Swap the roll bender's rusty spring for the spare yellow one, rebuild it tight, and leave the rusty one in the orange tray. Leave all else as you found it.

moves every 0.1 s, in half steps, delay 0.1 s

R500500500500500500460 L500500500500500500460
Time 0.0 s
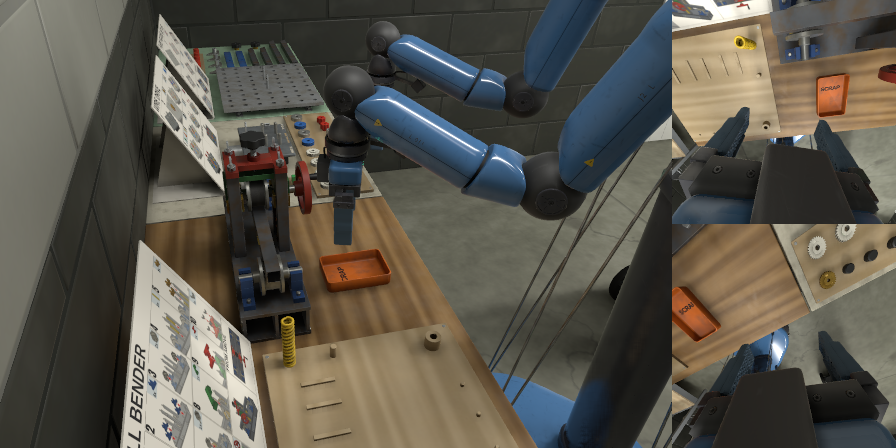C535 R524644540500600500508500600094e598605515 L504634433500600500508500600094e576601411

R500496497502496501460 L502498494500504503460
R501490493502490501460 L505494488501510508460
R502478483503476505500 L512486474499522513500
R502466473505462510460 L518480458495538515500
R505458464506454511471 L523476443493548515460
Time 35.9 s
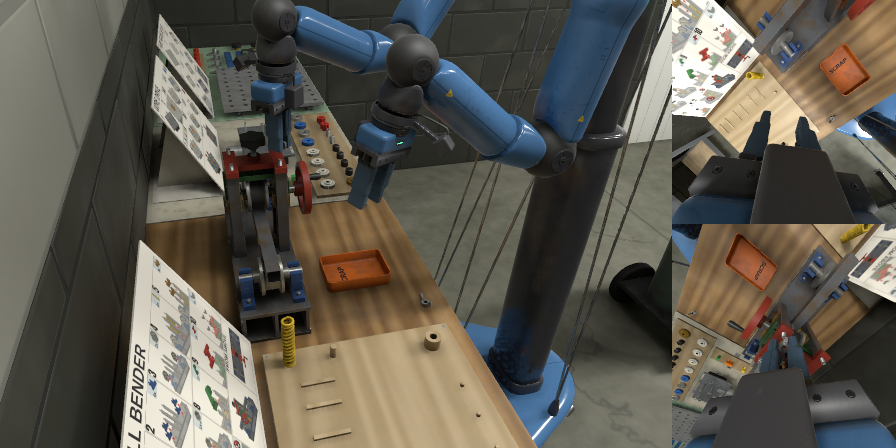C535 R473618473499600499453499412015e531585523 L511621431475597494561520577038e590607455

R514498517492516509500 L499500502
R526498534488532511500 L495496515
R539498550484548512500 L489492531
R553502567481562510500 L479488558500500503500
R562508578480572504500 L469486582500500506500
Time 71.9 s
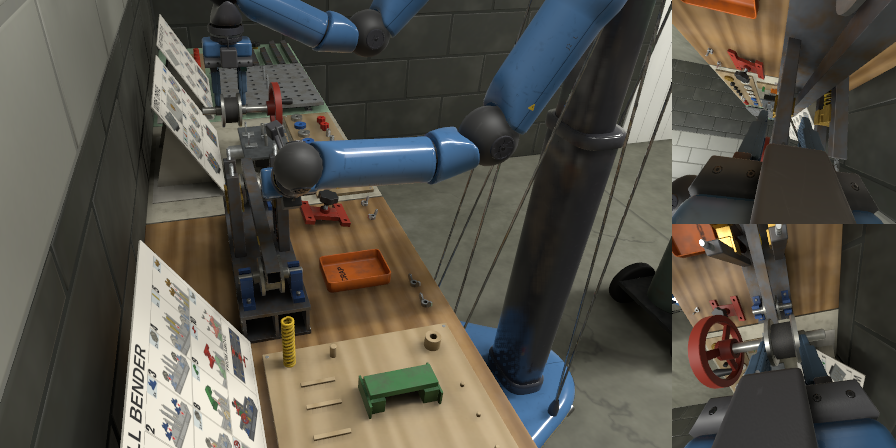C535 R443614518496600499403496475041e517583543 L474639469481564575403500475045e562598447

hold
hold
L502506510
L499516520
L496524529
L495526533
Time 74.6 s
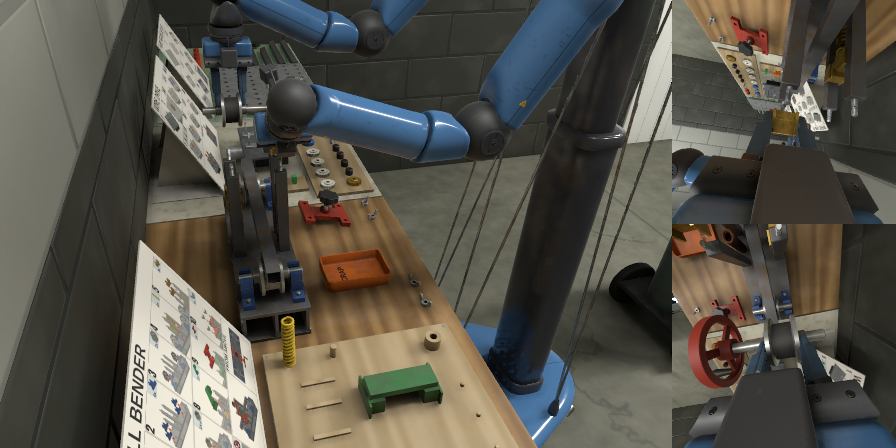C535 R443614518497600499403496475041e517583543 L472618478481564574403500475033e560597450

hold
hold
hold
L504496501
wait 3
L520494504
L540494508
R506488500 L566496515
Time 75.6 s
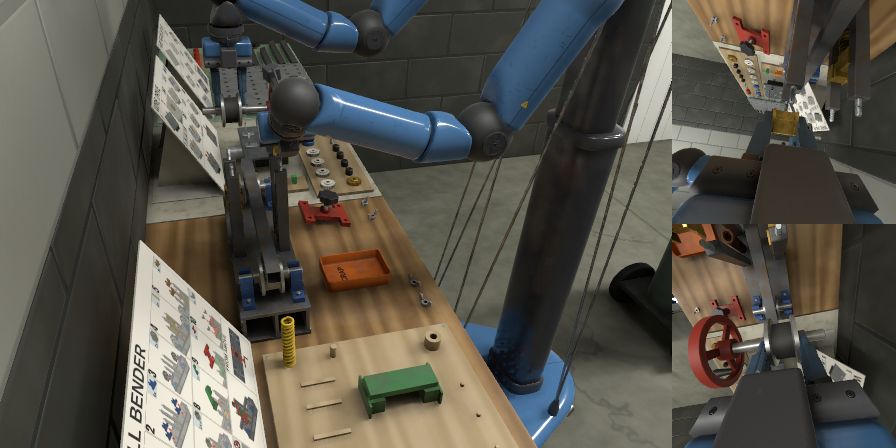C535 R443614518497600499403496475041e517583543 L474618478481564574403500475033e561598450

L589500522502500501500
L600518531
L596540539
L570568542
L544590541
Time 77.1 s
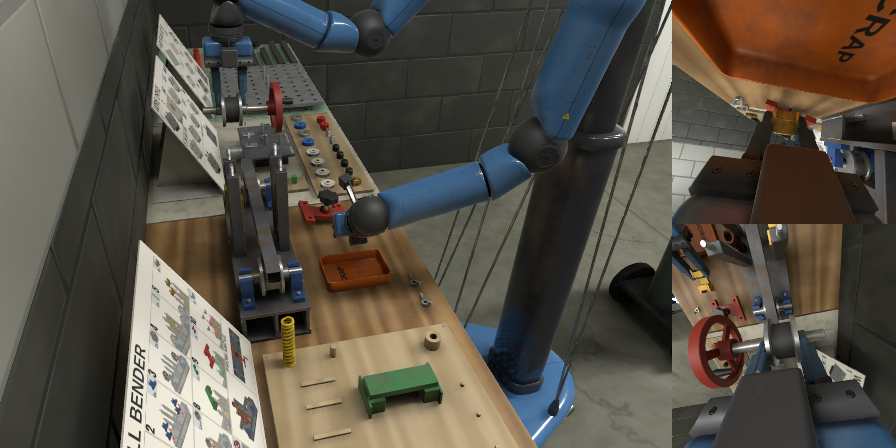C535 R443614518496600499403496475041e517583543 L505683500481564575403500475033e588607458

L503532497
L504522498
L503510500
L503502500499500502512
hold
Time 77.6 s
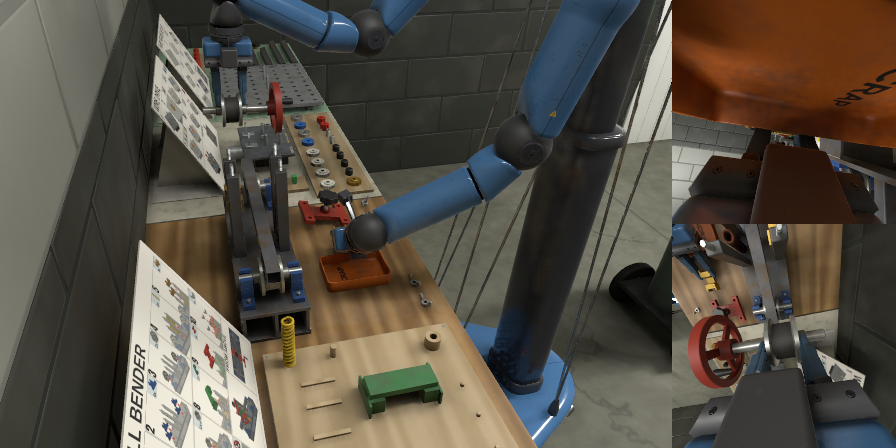C535 R443614518496600499403496475041e517583543 L505691500481564574403500475033e581606458

hold
hold
L503498500
hold
hold
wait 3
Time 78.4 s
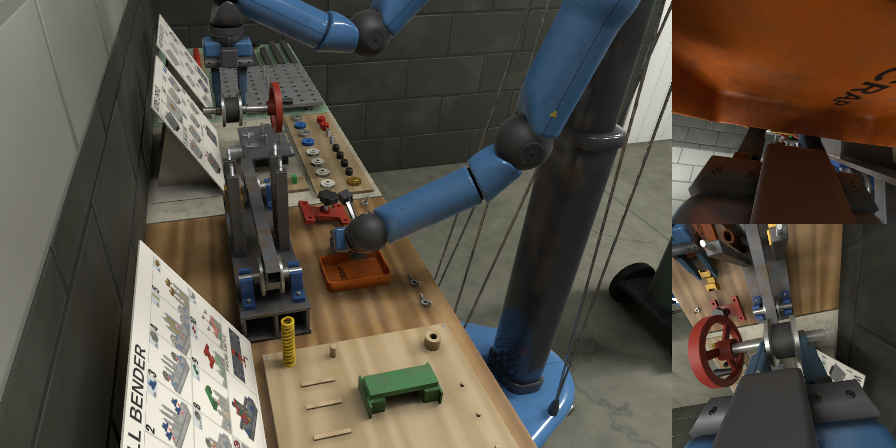C535 R443614518496600499403496475041e517583543 L505691500481564574403500475045e582606458

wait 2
L505488488
L508476472
L513462461495504506500
L514450456487508515483
L512452465476514527500
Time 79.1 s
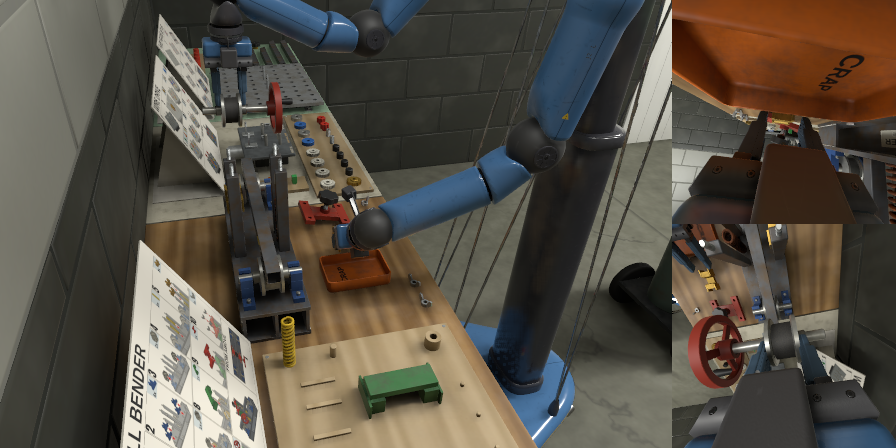C535 R443614518497600499403496475041e517583543 L506685493480566573403495477045e587607457

L507456480466520539500
L505456488459524544500
L505456488459526544500
L502454486461526545500
L502454486459524547500
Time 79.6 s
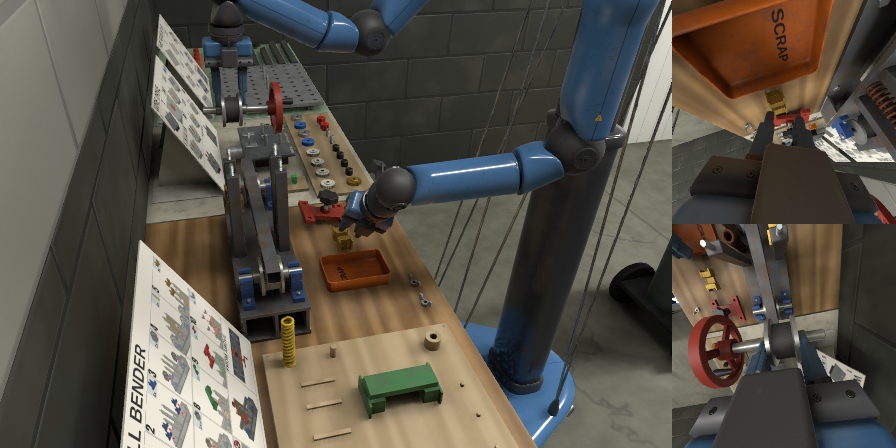C535 R443614518496600499403496475041e517583543 L508672488466577553410456506028e605608459

L502454486459524547500
L501454487459524544500
L494460489455522540500
L482468493451520535500
L469476497447516531500
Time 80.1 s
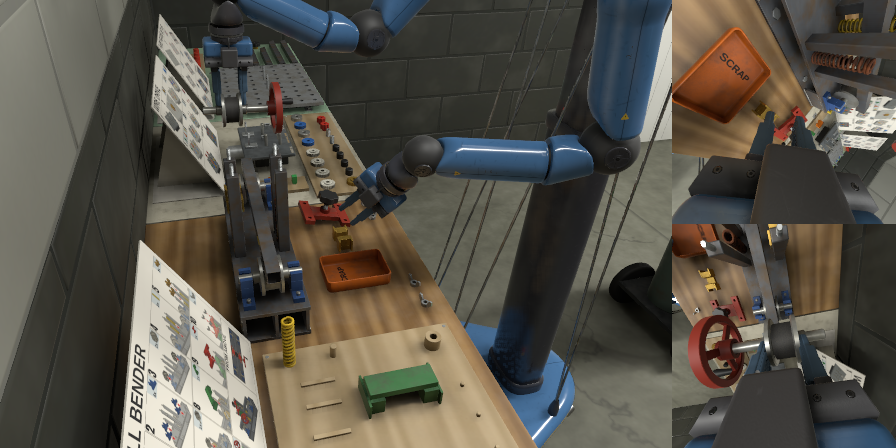C535 R443614518496600499403496475041e517583543 L506661484443576531440436548028e619607457

L460484497442512527500
L456486499441512525500
L456482499441512525500
L457482500441512525500
L457480500441512525500
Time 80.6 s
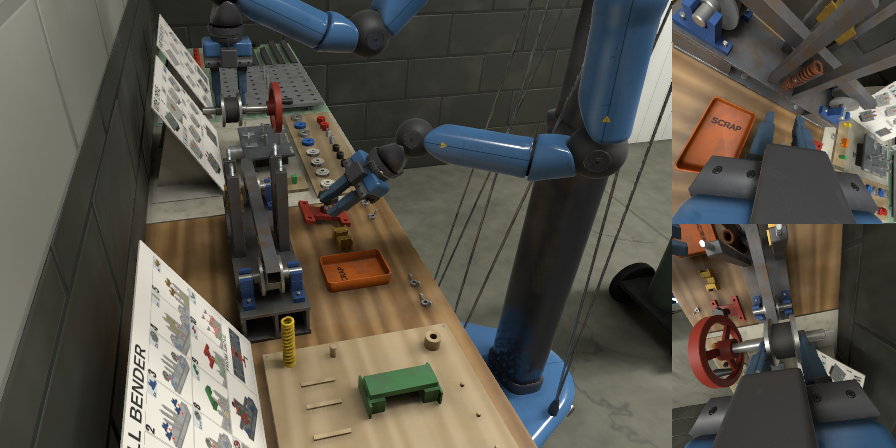C535 R443614518497600499403496475041e517583543 L494656484426568498463462585028e613608455

L459480501443510522500
L463482503450510521500
L475486502463508515500
L487490499477504512500
L497494500489502506500
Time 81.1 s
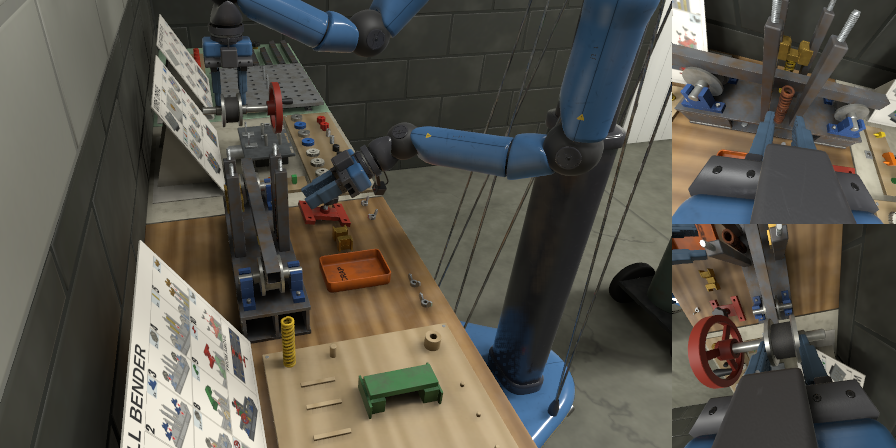C535 R443614518496600499403496475041e517583543 L484652484414547479475497597028e604608458

hold
hold
hold
hold
L493500496
L480502493
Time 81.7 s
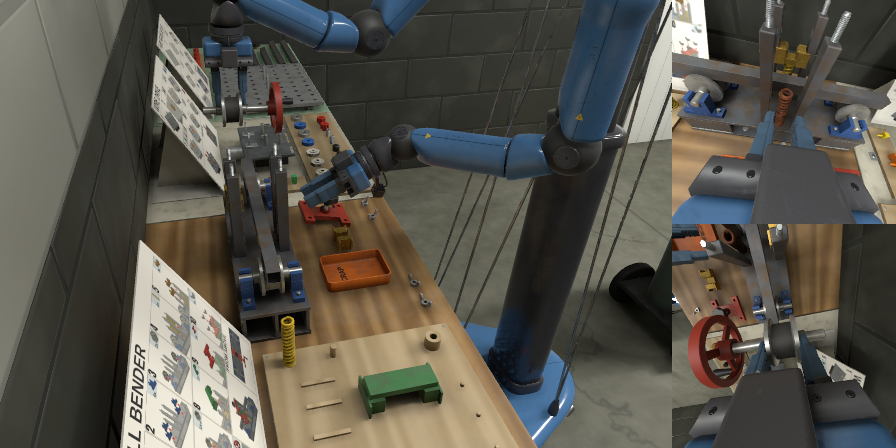C535 R443614518496600499403496475041e517583543 L484652484413545479476500597028e603608459

L472504492
L468506491
L465506491
L467506490
L471504491
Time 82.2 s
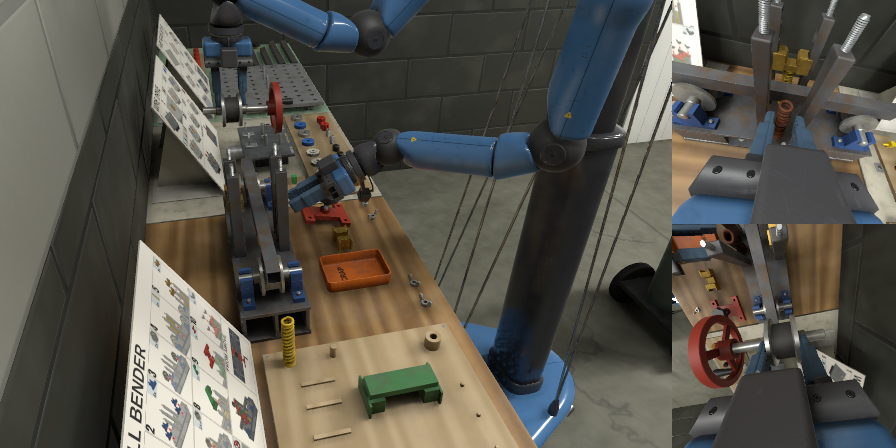C535 R443614518496600499403496475041e517583543 L475654482414545479476499597028e597608462

L478502494
L491500498
hold
hold
L503498500500498500472
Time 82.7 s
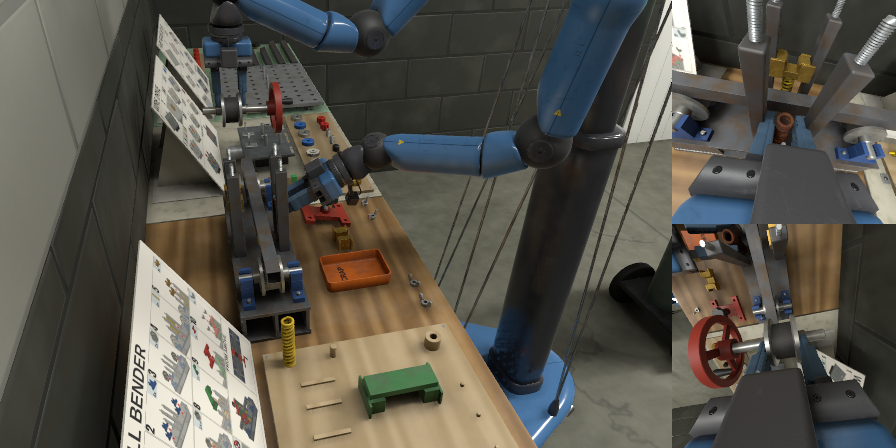C535 R443614518496600499403496475041e517583543 L469655481413545479476499597028e592608463

L503498500
hold
hold
hold
hold
L503494500
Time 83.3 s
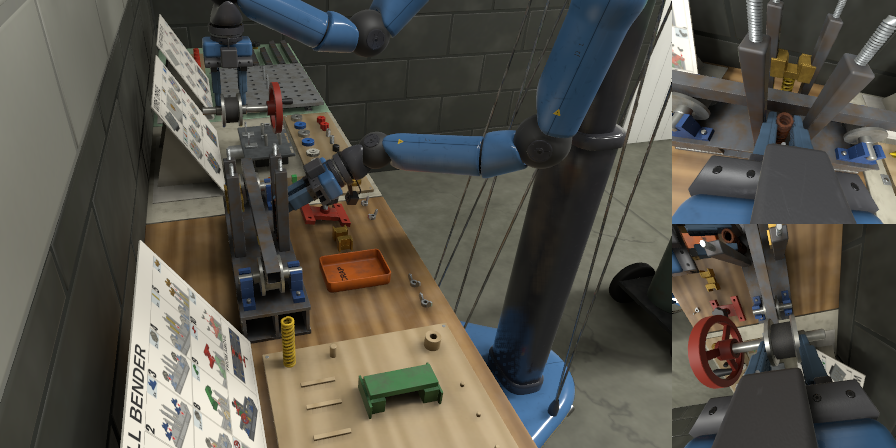C535 R443614518496600499403496475041e517583543 L469655481414546478475500597022e592608463

L503482500
L503466500
L503450500
L503440500
L503448500
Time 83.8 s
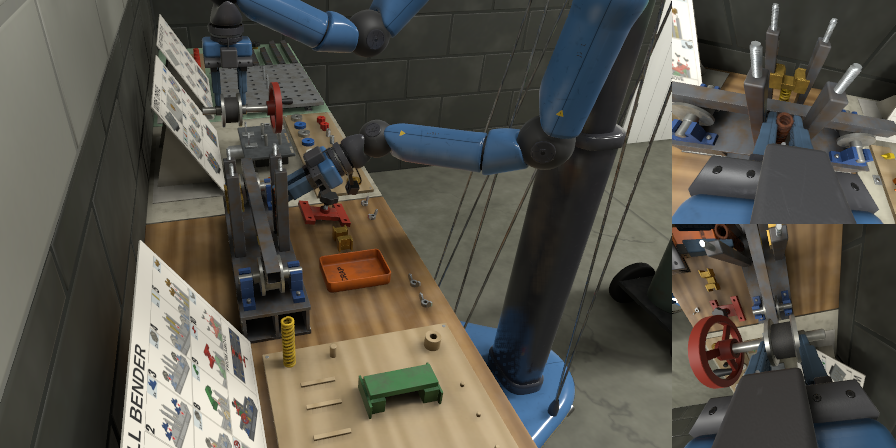C535 R443614518496600499403496475041e517583543 L469647481414546478475499597022e593608463

L503460500
L503476500
hold
hold
hold
L519496503
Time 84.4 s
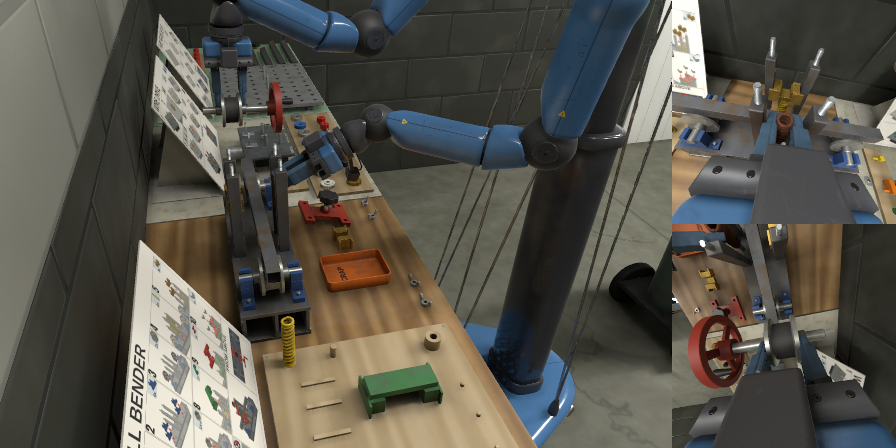C535 R443614518496600499403496475041e517583543 L469640481414546478475499597022e594608462

L537496509
L561498516500500500500
L579502516501500496500
L570518505506500481500
L549536492509500465500
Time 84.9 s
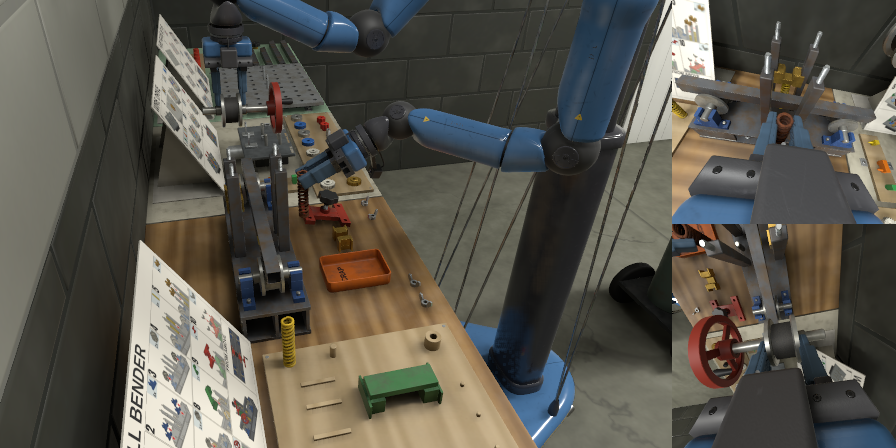C535 R443614518496600499403496475041e517583543 L483641483416549478475500597022e603608459

L535550480512500452500
L531560477514500444500
L531562477516502439500
L534560476516502439500
L537558476516500439500
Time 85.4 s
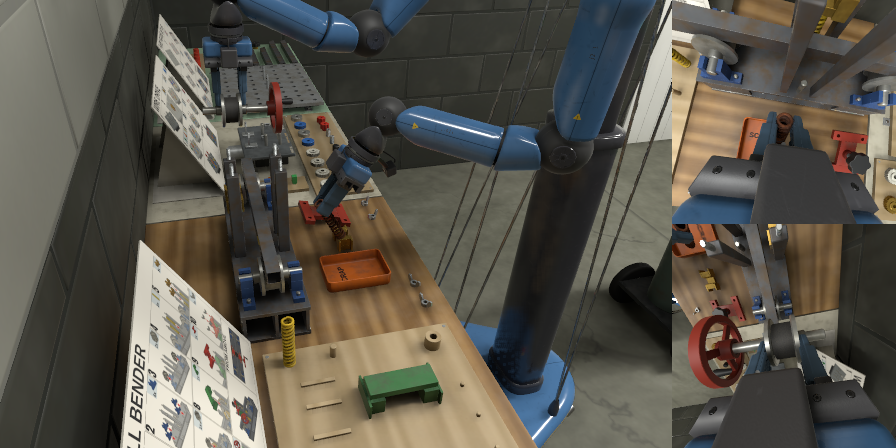C535 R443614518497600499403496475041e517583543 L493657478450586488476499597022e600608460

L537554476514500441500
L534548479513500442500
L530542481512500450500
L523528486509500465500
L515516492504500480500
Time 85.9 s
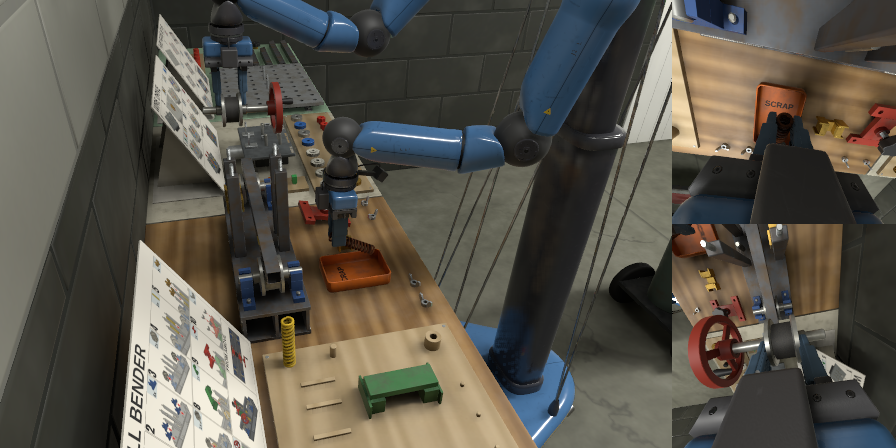C535 R443614518496600499403496475041e517583543 L501671472500600501476499597022e582606462

L508504497502500491500
hold
L503498500500500500500
L503498500
hold
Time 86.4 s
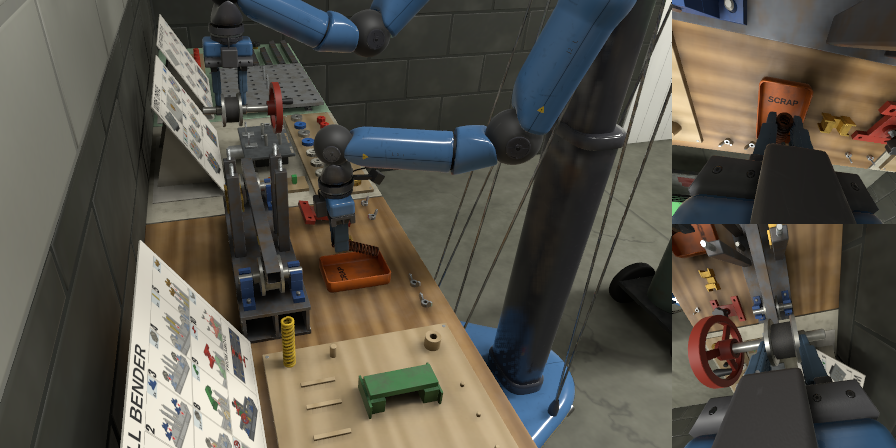C535 R443614518496600499403496475041e517583543 L502673471507600502476500597022e578605461

hold
L503512500500498497500
L504528501502498494500
L504540501502496491500
L506546500502496491500
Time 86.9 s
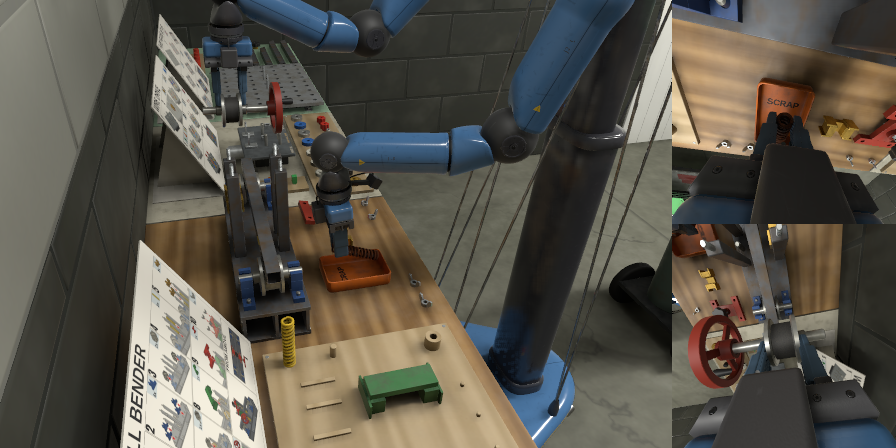C535 R443614518496600499403496475041e517583543 L502677471510599503475499597022e576604462

L504540501
L504530501
L503524500500500500500
L506526500
L506528500
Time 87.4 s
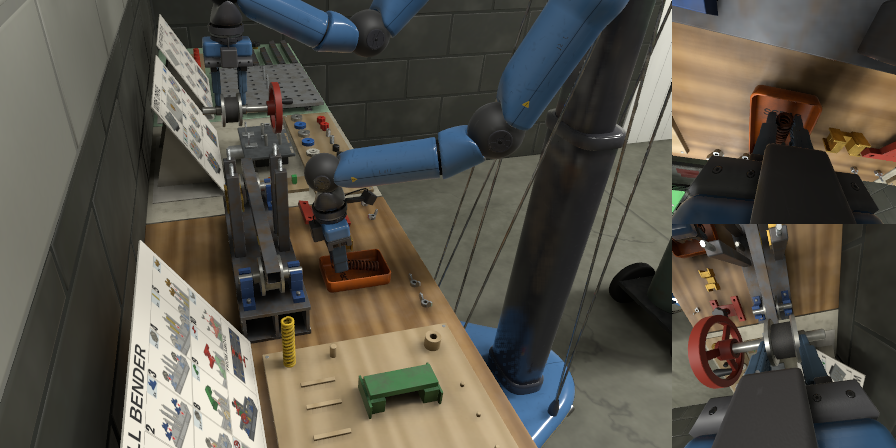C535 R443614518496600499403496475041e517583543 L502687471515599504473500596023e570602462

L503524500
L503514500
L504506501500500503513
hold
hold
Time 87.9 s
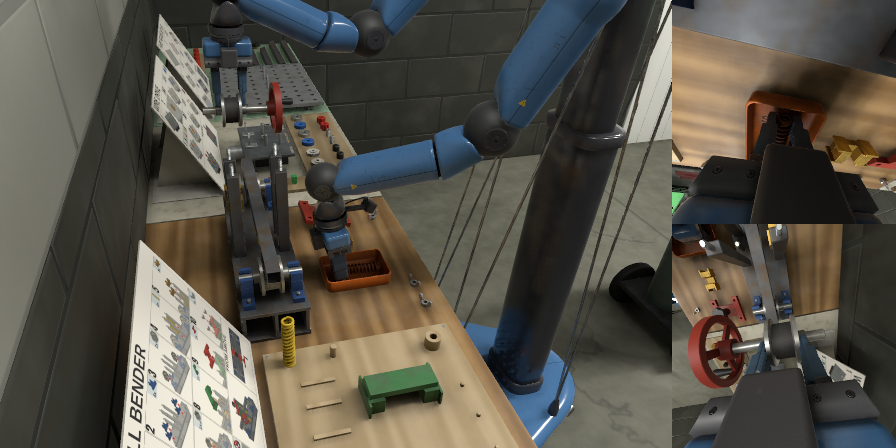C535 R443614518497600499403496475041e517583543 L503691471514599505473499596022e568602462

hold
hold
hold
hold
hold
L506484500
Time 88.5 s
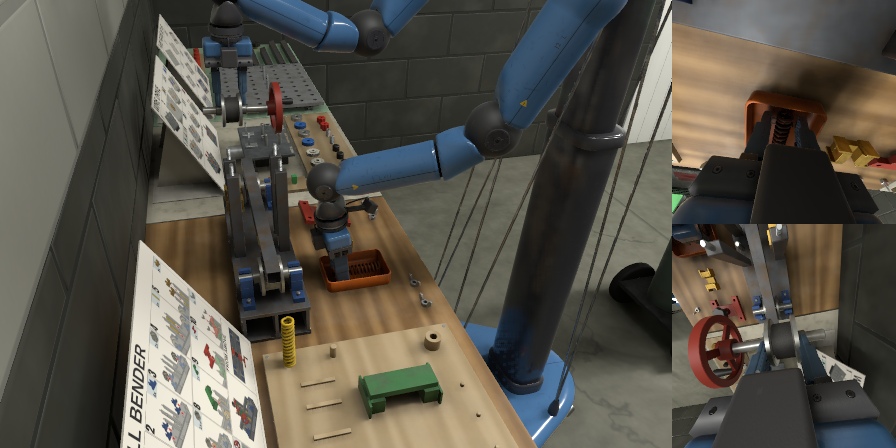C535 R443614518496600499403496475041e517583543 L503691471513599504473499596036e569602462

L508464499
L511438496499500504500
L512422486495498512508
L501438453489496528500
L490462420483496544500
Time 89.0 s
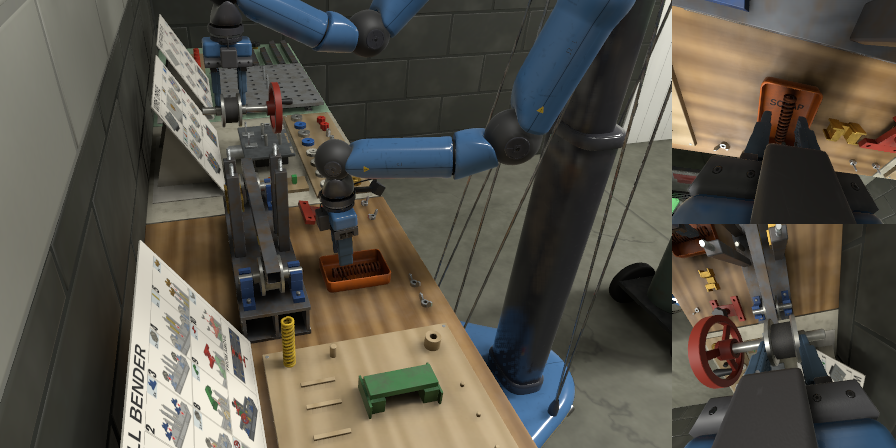C535 R443614518497600499403496475041e517583543 L504678469506600502472500596036e578605461

L482478402480496554500
L477484395480494560500
L475486394480494560500
L477484395477494560500
L478482397477494560500
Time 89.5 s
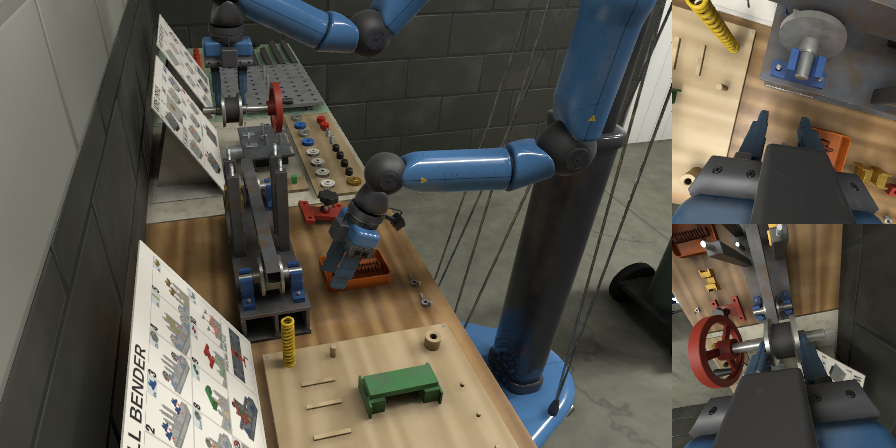C535 R443614518496600499403496475041e517583543 L498673442457589484467501594044e601608459

L481480396479494561500
L483480403479494558500
L487482414481496550500
L493486438487496536500
L499490459492496525500
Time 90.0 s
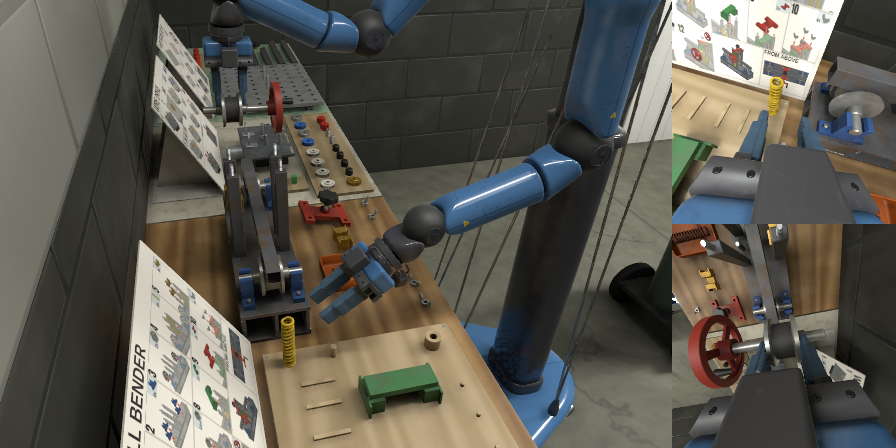C535 R443614518496600499403496475041e517583543 L492668416421553469463500593044e609608461

L500492479494498513500
hold
L504498498
hold
hold
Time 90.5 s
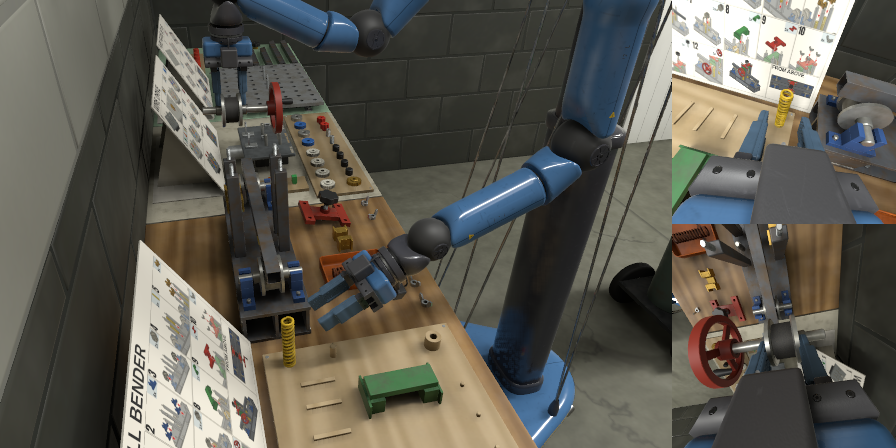C535 R443614518496600499403496475041e517583543 L492667413418545466462500592044e608608461

hold
L494500495
L482502490
L474504488
L469506487
L466506487
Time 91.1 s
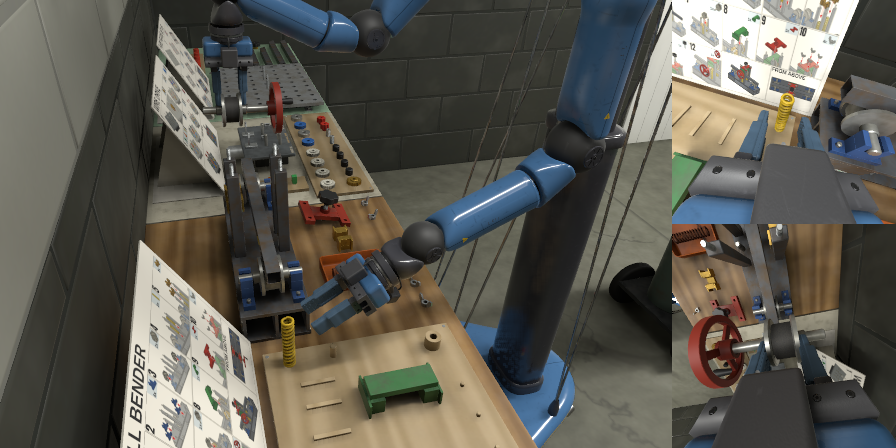C535 R443614518496600499403496475041e517583543 L488668411418545466462500592044e604608459

L466506487
L474504488
L481502491
L491500495
hold
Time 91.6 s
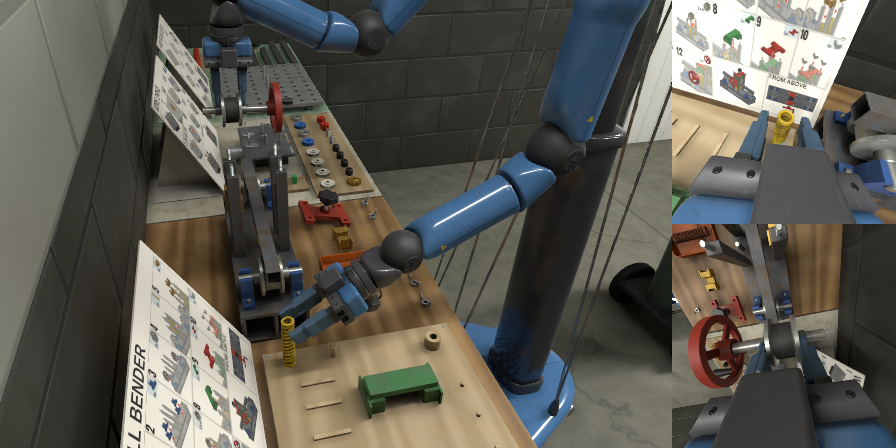C535 R443614518496600499403496475041e517583543 L479670408418545466462500592044e594608455

hold
L504498501500500500460
L503498500500500500460
L503498500500500500460
hold
hold
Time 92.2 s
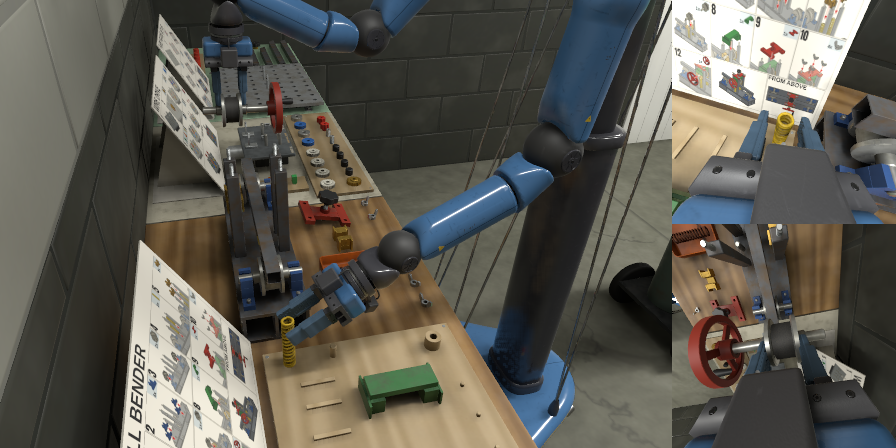C535 R443614518496600499403496475041e517583543 L479670407418545466462500592044e594608455

L503496500500500500466
hold
hold
hold
L503490500
